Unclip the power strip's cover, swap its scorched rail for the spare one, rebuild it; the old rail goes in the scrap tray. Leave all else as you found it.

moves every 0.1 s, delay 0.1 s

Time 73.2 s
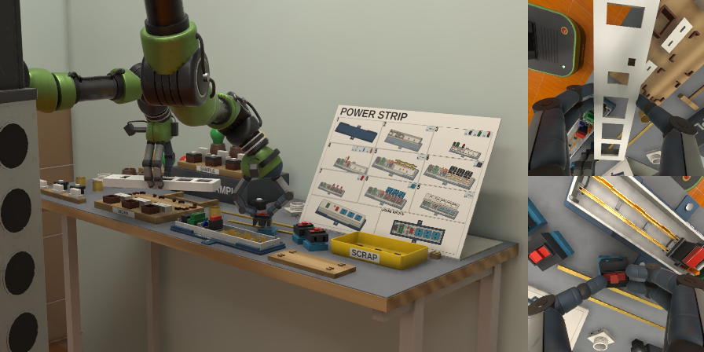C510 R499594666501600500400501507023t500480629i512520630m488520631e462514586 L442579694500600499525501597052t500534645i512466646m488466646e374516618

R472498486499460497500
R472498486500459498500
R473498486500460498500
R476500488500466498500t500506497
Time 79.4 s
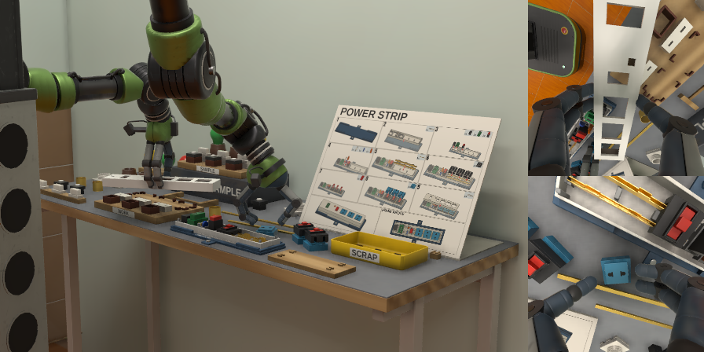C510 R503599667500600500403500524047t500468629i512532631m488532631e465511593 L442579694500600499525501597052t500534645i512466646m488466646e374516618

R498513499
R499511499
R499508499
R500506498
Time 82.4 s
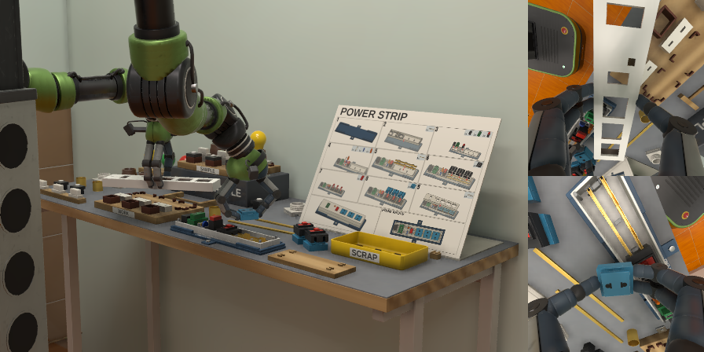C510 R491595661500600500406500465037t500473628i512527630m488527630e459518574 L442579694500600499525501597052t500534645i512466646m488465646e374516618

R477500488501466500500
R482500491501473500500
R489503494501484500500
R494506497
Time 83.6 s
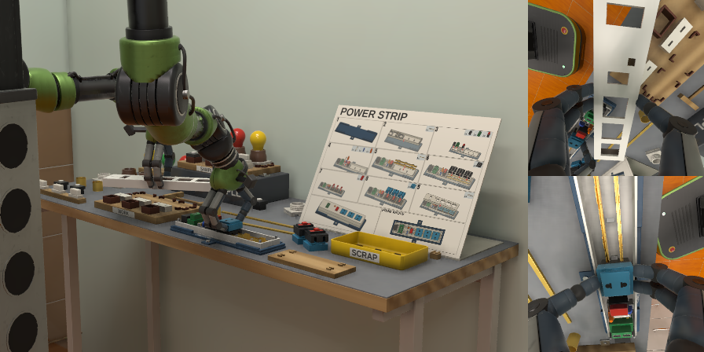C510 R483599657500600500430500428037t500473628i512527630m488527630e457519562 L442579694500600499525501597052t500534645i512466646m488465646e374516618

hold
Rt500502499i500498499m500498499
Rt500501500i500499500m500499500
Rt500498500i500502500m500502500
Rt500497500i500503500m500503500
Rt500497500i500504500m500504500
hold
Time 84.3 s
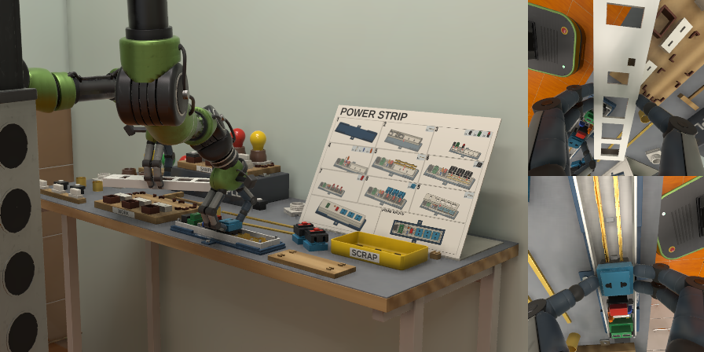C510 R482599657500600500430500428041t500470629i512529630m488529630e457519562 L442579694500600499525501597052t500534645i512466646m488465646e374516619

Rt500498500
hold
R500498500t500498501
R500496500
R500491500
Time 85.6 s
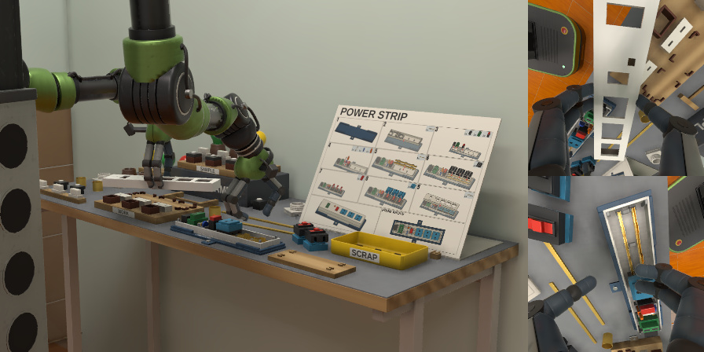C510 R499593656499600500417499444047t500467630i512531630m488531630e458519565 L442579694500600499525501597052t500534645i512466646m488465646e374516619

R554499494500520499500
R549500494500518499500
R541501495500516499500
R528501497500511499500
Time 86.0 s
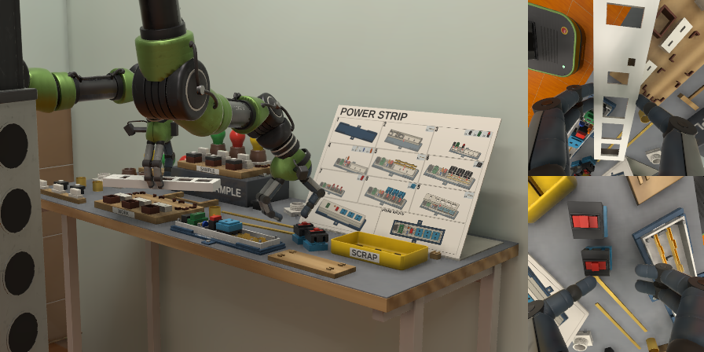C510 R517593654500600500406500465047t500467630i512531630m488531630e463518572 L442579694500600499525501597052t500534645i512466646m488465646e374516618

R515501498
hold
hold
hold
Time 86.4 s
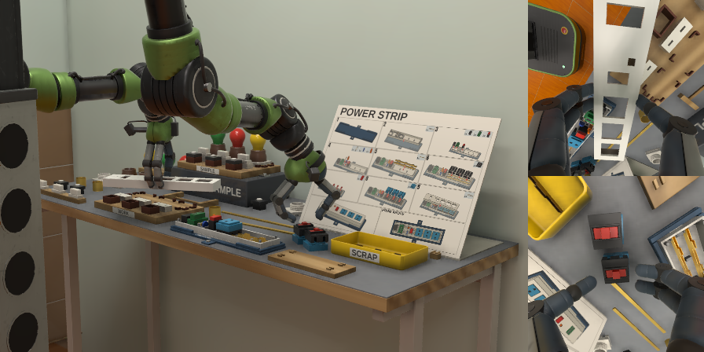C510 R523594654500600500404500472047t500467630i512531630m488531630e466517575 L442579694500600499525501597052t500534645i512466646m488465646e374516618

R498503499t500504500i500496500m500496500
R498507499t500512500i500488500m500488500
R498509499t500512500m500488500
R499507500t500501499i500499500m500499500
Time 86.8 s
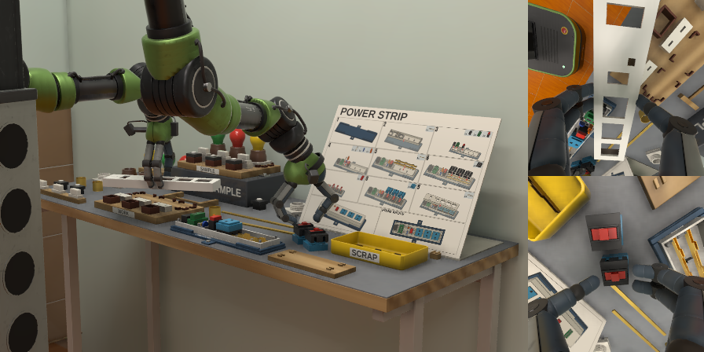C510 R523596654500600500404500472034t500474630i512525631m488525631e466517575 L442579694500600499525501597052t500534645i512466646m488465646e374516618

Rt500504498i500497499m500497499
Rt500501500i500499500m500499500
Rt500505499i500496499m500496499
Rt500504499
R499499499m500497499
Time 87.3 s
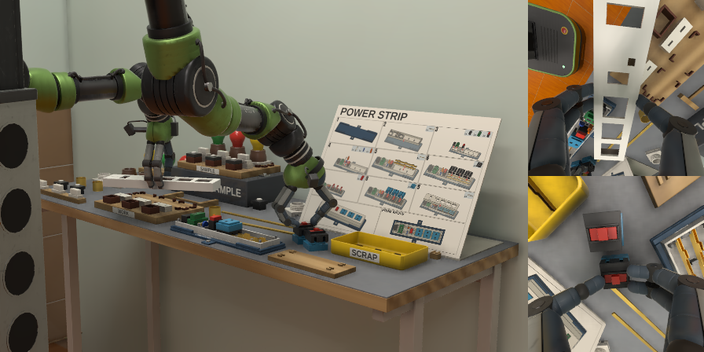C510 R523597654500600500404500472026t500478629i512521630m488521630e466517576 L442579694500600499525501597052t500534645i512466646m488465646e374516618

hold
hold
Rt500503499i500497499m500497499
hold
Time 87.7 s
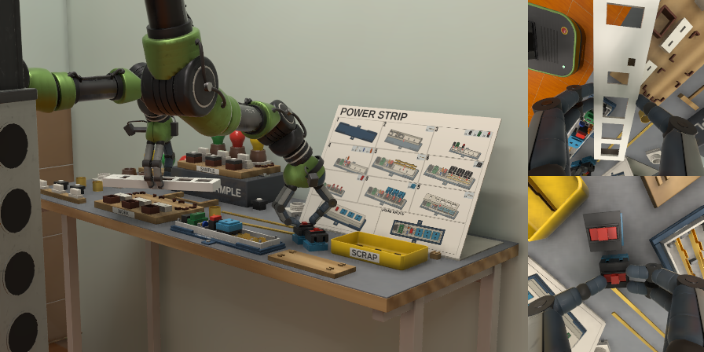C510 R523597654500600500404500472023t500480628i512521630m488520630e466517575 L442579694500600499525501597052t500534645i512466646m488465646e374516618

Rt500504499i500496499m500496499
hold
hold
hold
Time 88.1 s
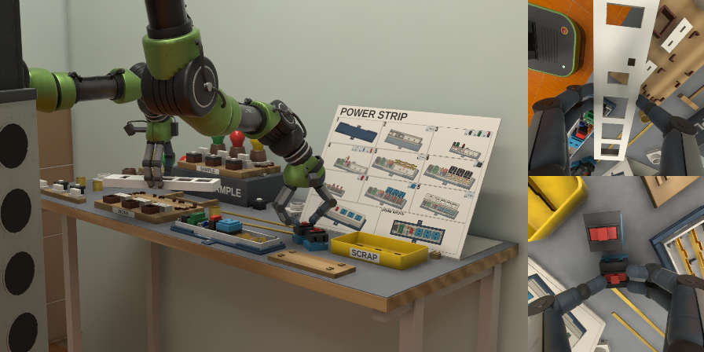C510 R523597654500600500404500472023t500480628i512521630m488520630e466517575 L442579694500600499525501597052t500534645i512466646m488465646e374516618

R499499499
R499498499
R500497499
R500495500
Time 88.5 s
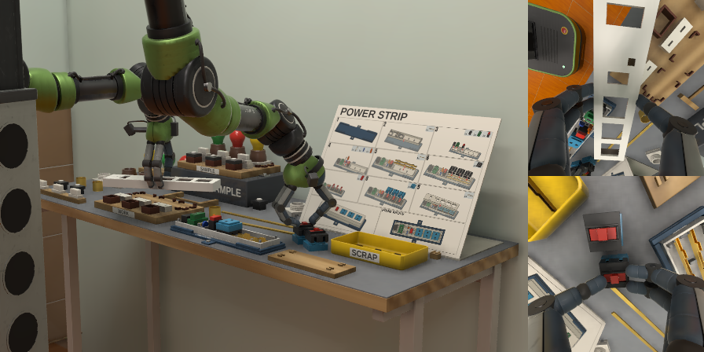C510 R523597654500600500404500472023t500480629i512520630m488520630e466517575 L442579694500600499525501597052t500534645i512466646m488465646e374516618

R498493499
R488492498499495500500
R476493496499489499500t500505498
R460494494499482498500
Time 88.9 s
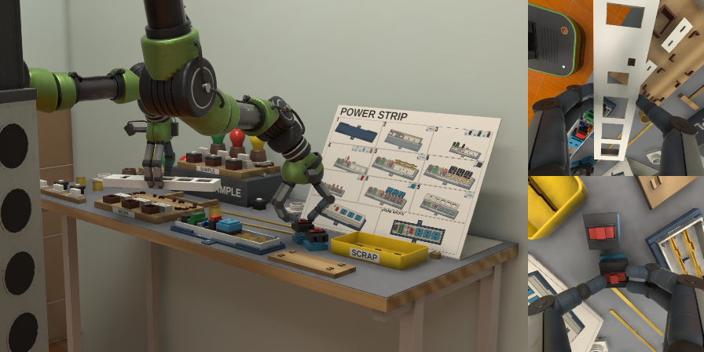C510 R521595654500600500405500469023t500480629i512520630m488520630e465517574 L442579694500600499525501597052t500534645i512466646m488465646e374516618

R449496493500477497500
R443497491500475497500
R443498491500474497500
R451500492500477498500
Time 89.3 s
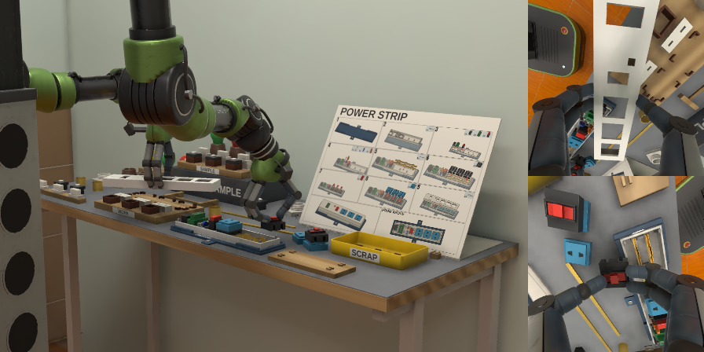C510 R503593651504600500417503444023t500480629i512520630m488520631e458519563 L442579694500600499525501597052t500534645i512466646m488465646e374516618

R461502494500482499500
R477504497500490500500 Lt500465486m500528493
R489504498
R497503500
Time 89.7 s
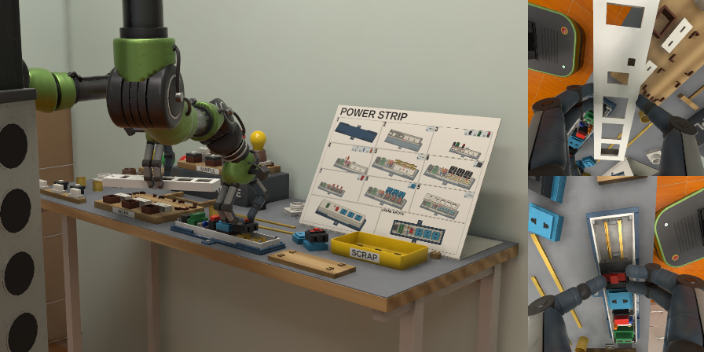C510 R491594649506600500430505429023t500480629i512520630m488520631e455520555 L442579694500600499525501597052t500533645i512465646m488465646e374516619

hold
hold
hold
R499500499495499496500
R498502499491499493500
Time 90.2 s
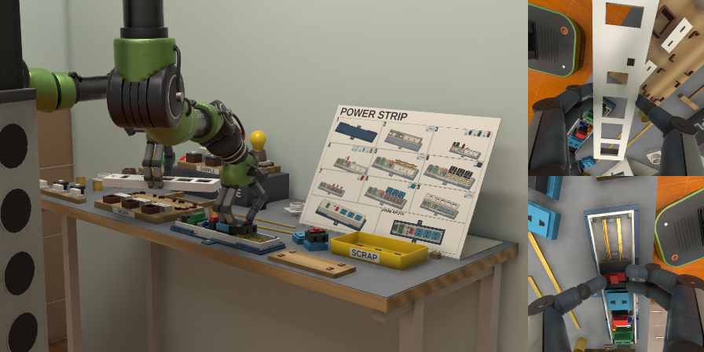C510 R490595649506600500430504429023t500480629i512520630m488520631e455520555 L442579694500600499525501597051t500533645i512465646m488465646e374516619

R498502499491499493500
R499502499494500495500
R500502499497500497500
R499504499498500498500
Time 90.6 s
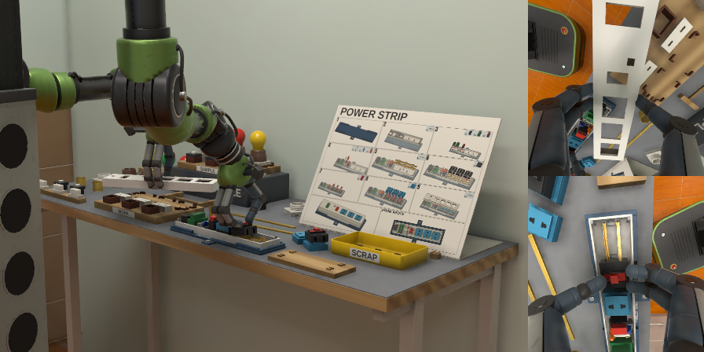C510 R490596649513599491431503428023t500480629i512520630m488520631e456520559 L442579694500600499525501597051t500533645i512465646m488465646e374516619

R499505499
R499504499
R499503500
R498501501
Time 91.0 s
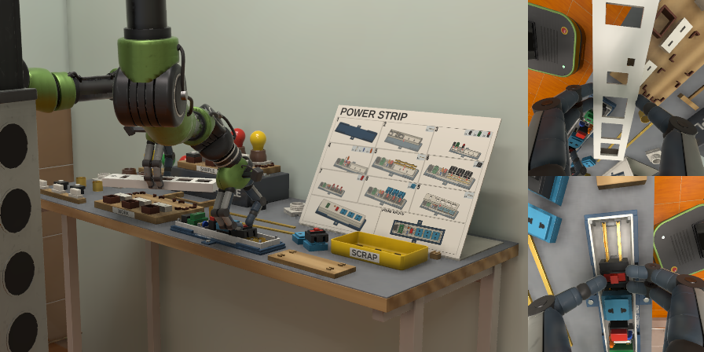C510 R490597649515598489431503428023t500480629i512520630m488520631e456520560 L442579694500600499525501597051t500533645i512465646m488465646e374516618

R498501500
R499501499502500501500
R500502498503500503500
R501502498505500504500
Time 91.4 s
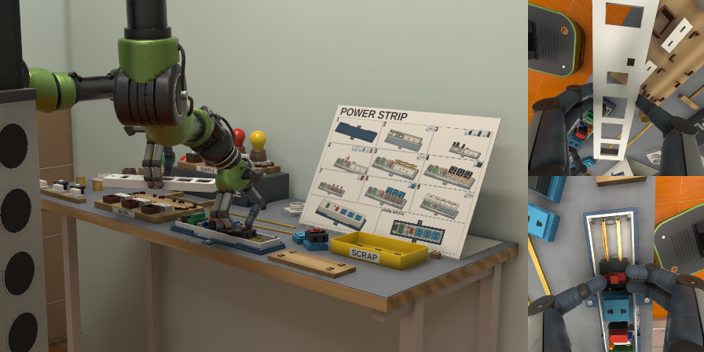C510 R490598649515598490431503428023t500480629i512520630m488520631e456520560 L442579694500600499525501597051t500533645i512465646m488465646e374516619

R501502498
R500502498502500502500
hold
hold
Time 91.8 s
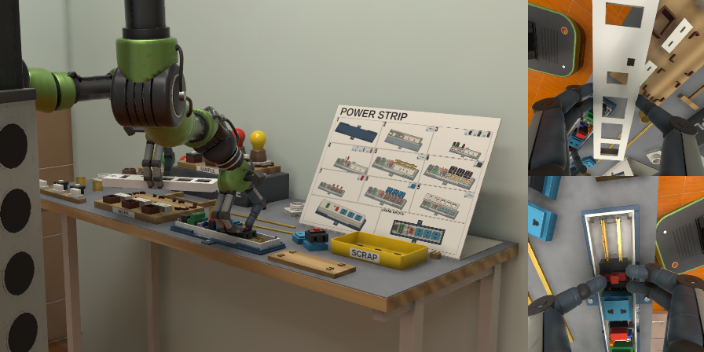C510 R490598649511599494431504428023t500480629i512520630m488520631e456520558 L441579694500600499525501597051t500533645i512465646m488465646e374516619

R500501499
hold
R499497499
R500494499
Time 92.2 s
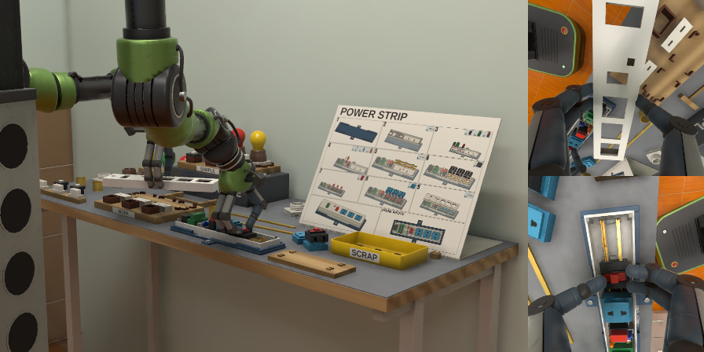C510 R490599649510599494431503428023t500480629i512520631m488520631e456520558 L442579694500600499525501597051t500533645i512465646m488465646e374516619

R500491499501500501500t500506497
R500488499503500503500
R500490499504500504500
R500493499504501504500
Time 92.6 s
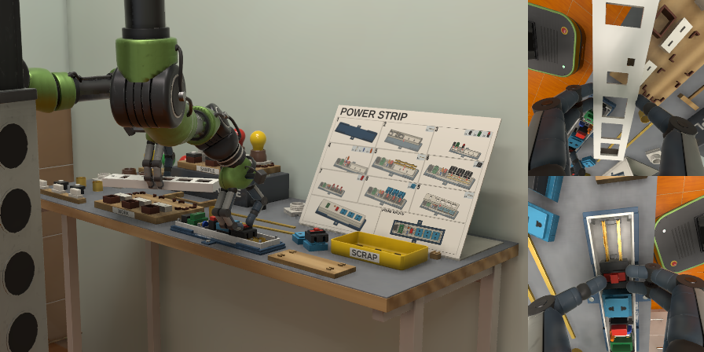C510 R490596649509599495431503428023t500480629i512520631m488520631e456520557 L442579694500600499525501597051t500533645i512465646m488465646e374516619

R500497499503501503500
hold
hold
hold
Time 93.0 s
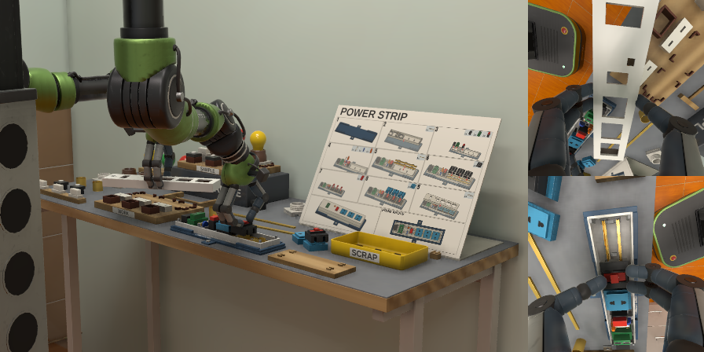C510 R490595649505600499430503428023t500480629i512520631m488520631e455520555 L442579694500600499525501597051t500533645i512465646m488465646e374516619

R499500500493499495500
R498501500488499491500
R498503501489499491500
R498505500493500494500
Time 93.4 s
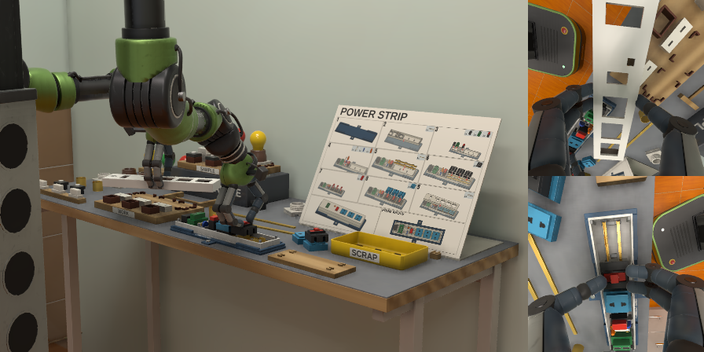C510 R490595649510599493431502428023t500480629i512520631m488520631e456520558 L442579694500600499525501597051t500533645i512465646m488465646e374516619

R499505499
R499503499
R499502499
R498501500
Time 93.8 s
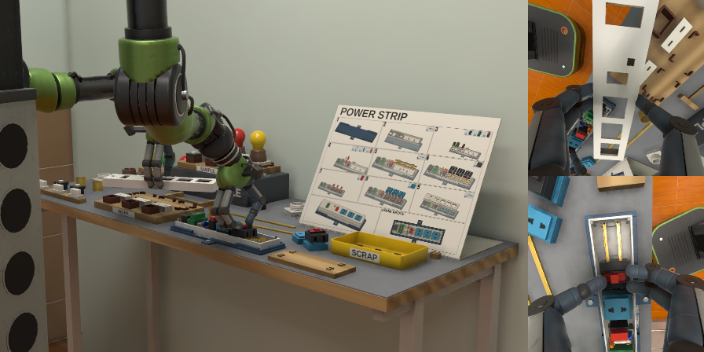C510 R490597649515598487431501428023t500480629i512520631m488520631e456519561 L442579694500600499525501597051t500533645i512465646m488465646e374516619

R498502500
R499502500501500501500
R500502498503500503500
R501502497505500505500
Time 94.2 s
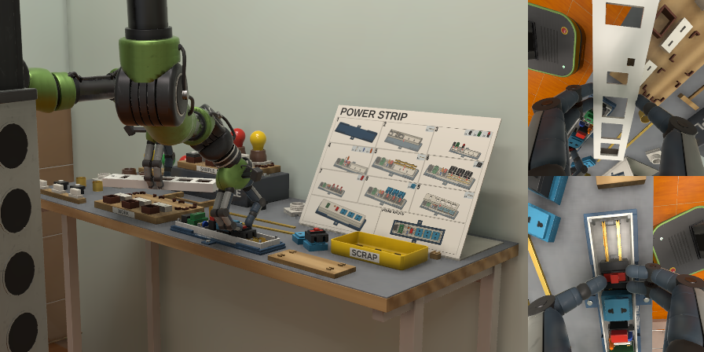C510 R490598649515598487431501428023t500480629i512520631m488520631e456519561 L442579694500600499525501597051t500533645i512465646m488465646e374516618

hold
hold
hold
R499497499
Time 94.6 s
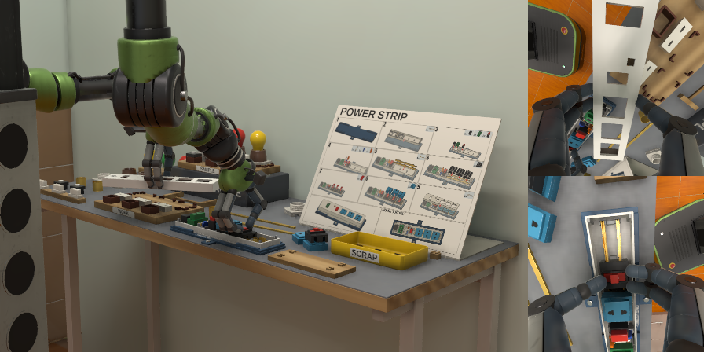C510 R490598649510599491431501428023t500480629i512520631m488520631e456520559 L442579694500600499525501597051t500533645i512465646m488465646e374516618

R499495499
R499491499500499502500
R500490500499498504500
R500491500498497505500
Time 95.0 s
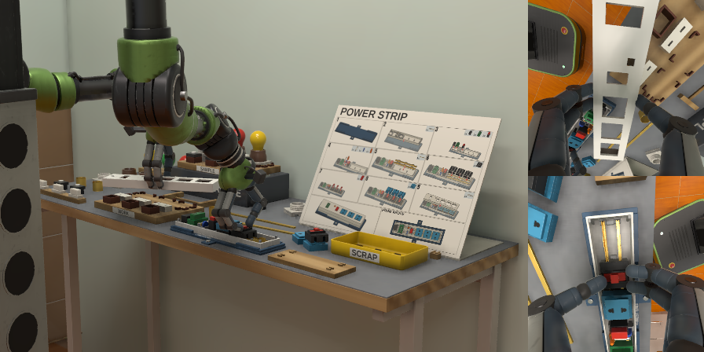C510 R490597649510599491431500428023t500480629i512520631m488520631e456520559 L442579694500600499525501597051t500533645i512465646m488465646e374516619

R501494500498497505500
R500497500499498504500
hold
hold
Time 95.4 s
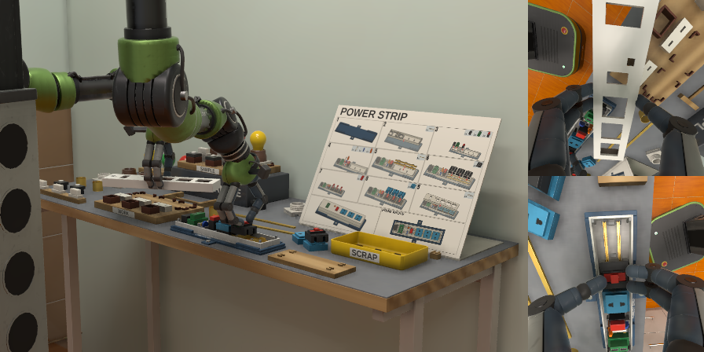C510 R490595649504599489434495425023t500480629i512520631m488520631e456520560 L442579694500600499525501597051t500533645i512465646m488465646e374516618

R500499500
hold
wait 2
R499500499501502495500
R498500499501504490500
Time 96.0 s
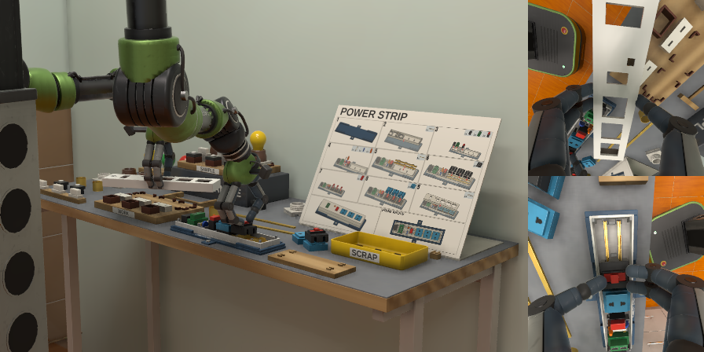C510 R491595649503599489434494425023t500480629i512520631m488520631e456520560 L442579694500600499525501597051t500533645i512465646m488465646e374516619

R498501499501504490500
R499501499500502493500
R499503499499501497500
R499504499498500498500
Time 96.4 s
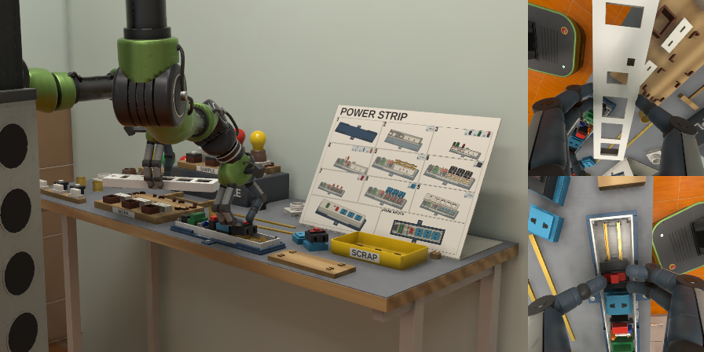C510 R490595649513599490431502428023t500480629i512520631m488520631e456520559 L442579694500600499525501597051t500533645i512465646m488465646e374516619

R499504500
R499504500
hold
R498501500
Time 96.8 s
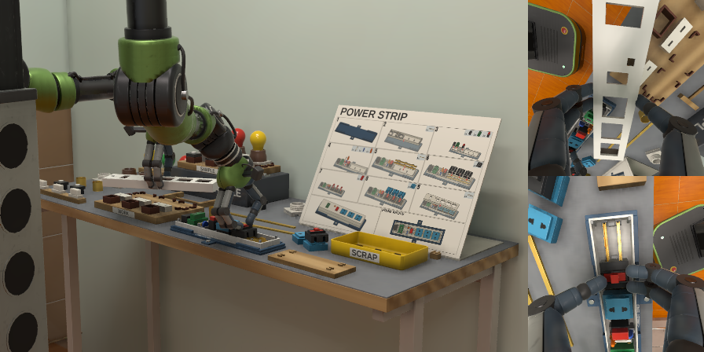C510 R490597649515598488431502428023t500480629i512520631m488520631e456520561 L442579694500600499525501597051t500533645i512465646m488465646e374516619

R499501500501500500500
R499501500502500501500
R501502499503500503500
R501502498504500505500
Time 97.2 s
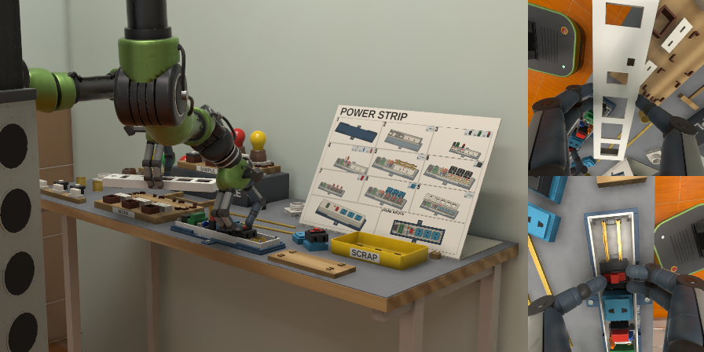C510 R490598649514598489431502428023t500480629i512520631m488520631e456520561 L442579694500600499525501597051t500533645i512465646m488465646e374516619

hold
R500501498502500502500
hold
hold
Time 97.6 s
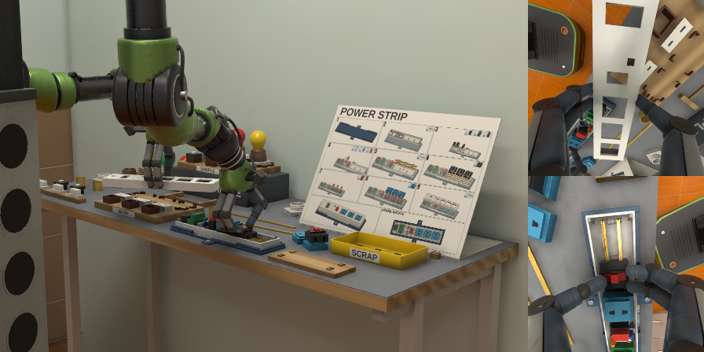C510 R491599649510599493431501428023t500480629i512520631m488520631e456520559 L442579694500600499525501597051t500533645i512465646m488465646e374516619

hold
Rt500504498i500497499m500497499
Rt500501500i500499500m500499500
Rt500499500i500501500m500501500
Rt500498500i500503500m500502500
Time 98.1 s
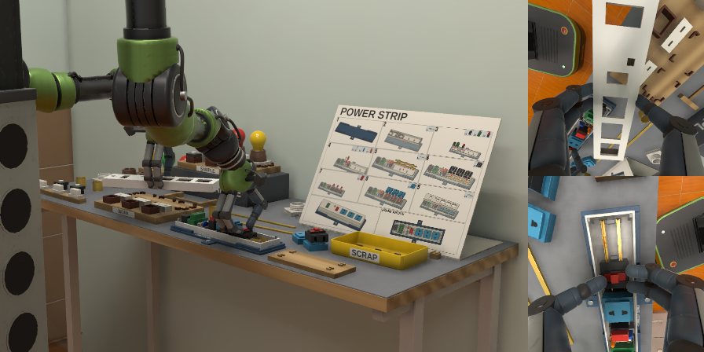C510 R490599649510599493431502428023t500480629i512520631m488520631e456520559 L442579694500600499525501597051t500533645i512465646m488465646e374516619

Rt500496500i500504500m500504500
Rt500492500i500508500m500508500
Rt500490501i500509500m500510500
Rt500492501
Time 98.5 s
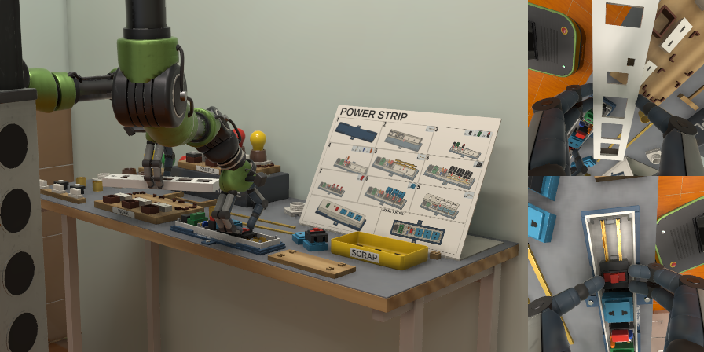C510 R490599649510599493431502428031t500476629i512524631m488524631e456520559 L442579694500600499525501597051t500533645i512465646m488465646e374516619

hold
Rt500497500
hold
R499496500t500499500
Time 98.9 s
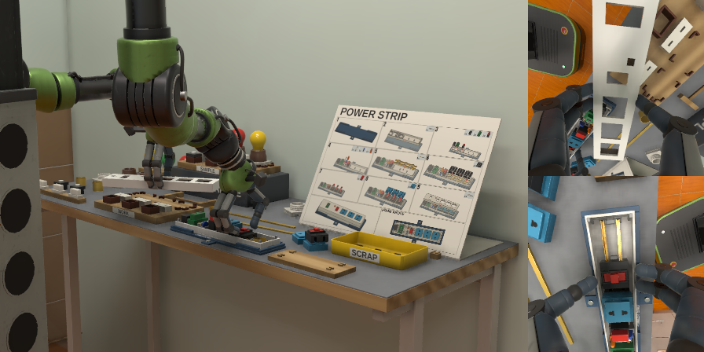C510 R490599649510599493431502428047t500468630i512531631m488532631e456520559 L442579694500600499525501597051t500533645i512465646m488465646e374516619

R499494500
R500490499
R502488499500501500500
R511490501501505501500
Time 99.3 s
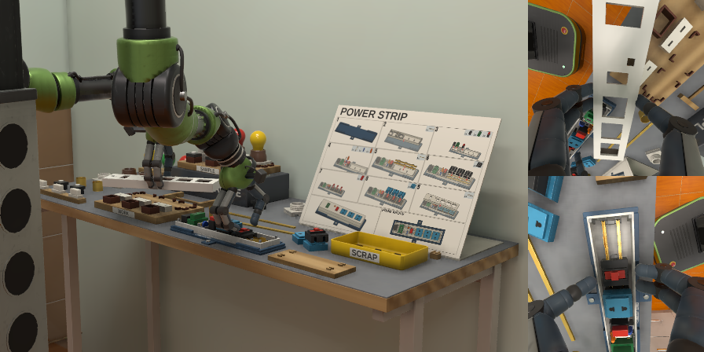C510 R491596649510599493431502428047t500467630i512531631m488532631e456520558 L442579694500600499525501597051t500533645i512465646m488465646e374516619

R523495503502511502500
R538498505503518503500
R550500506504523503500
R556504508504526503500
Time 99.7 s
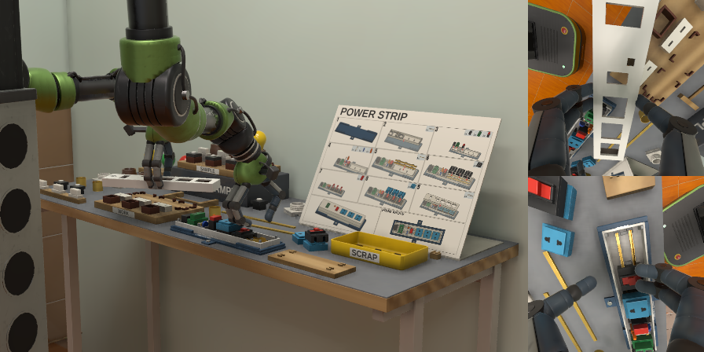C510 R500595651506600494420501439047t500467630i512531631m488532631e457519561 L442579694500600499525501597051t500533645i512465646m488465646e374516619

R557508507504526503500
R549511506504522502500
R538510504504517501500
R522507502502511500500
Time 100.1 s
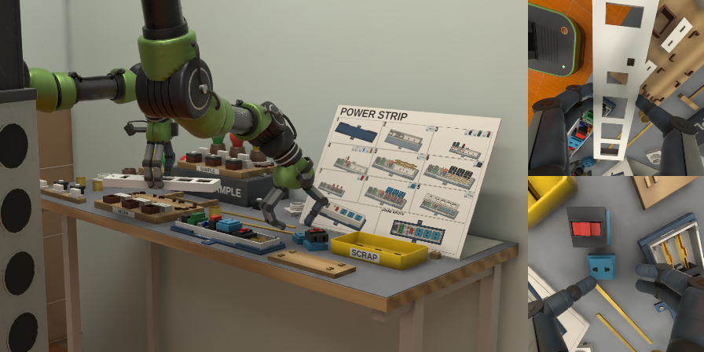C510 R519598653500600498406500466048t500467630i512531631m488532631e464518573 L442579694500600499525501597051t500533645i512465646m488465646e374516618

R509502500501505500500
hold
hold
R499499499
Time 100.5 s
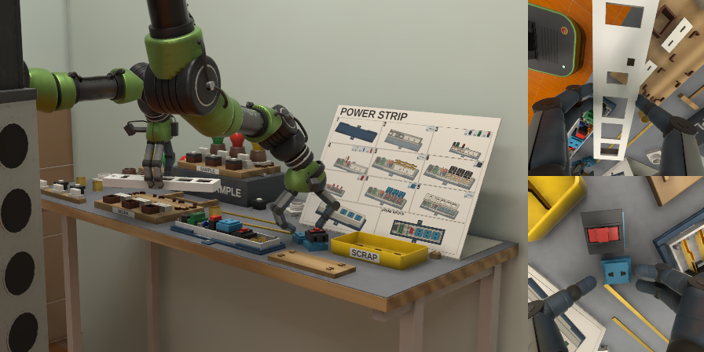C510 R523599654500600500404500472048t500467630i512531631m488532631e467517577 L442579694500600499525501597051t500533645i512465646m488465646e374516618

R499500499
R499505499
R499511499
R499513499
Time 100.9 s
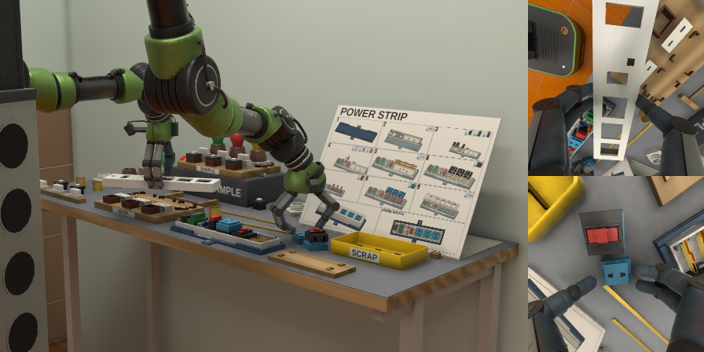C510 R523601654500600500404500472048t500467630i512531631m488532631e467517577 L442579694500600499525501597051t500533645i512465646m488465646e374516618

R499512499
R499508500
R499505500
hold
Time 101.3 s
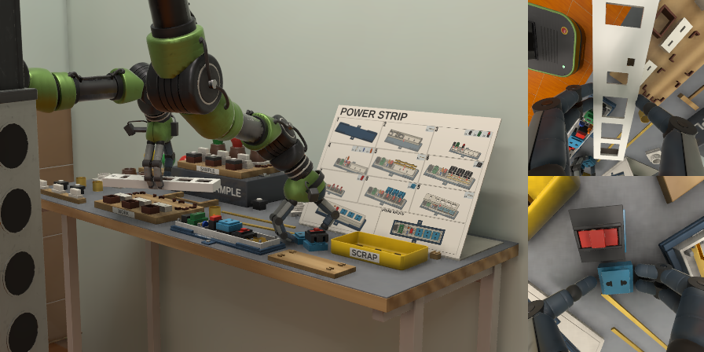C510 R523605654500600500404500472048t500467630i512531631m488532631e468516578 L442579694500600499525501597051t500533645i512465646m488465646e374516618

hold
hold
Rt500504500i500496500m500496500
Rt500511500i500490500m500489500
Rt500502499i500498499m500499499
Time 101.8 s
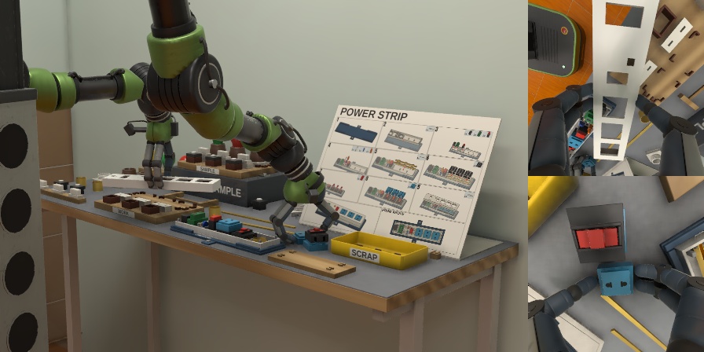C510 R523605654500600500404500472044t500469630i512530631m488530631e468516579 L442579694500600499525501597051t500533645i512465646m488465646e374516618

Rt500504498i500496499m500497499
Rt500505497i500496498m500497498
hold
Ri500495499m500496499
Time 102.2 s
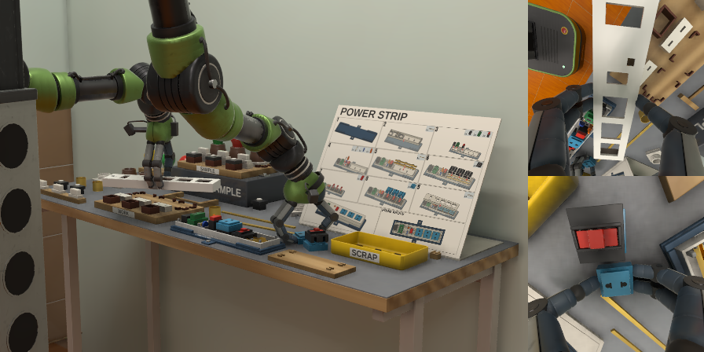C510 R523605654500600500404500472037t500473628i512527630m488527630e468516579 L442579694500600499525501597051t500533645i512465646m488465646e374516618

R500496499t500505499
R499492499m500496499
R499489499
R497487499
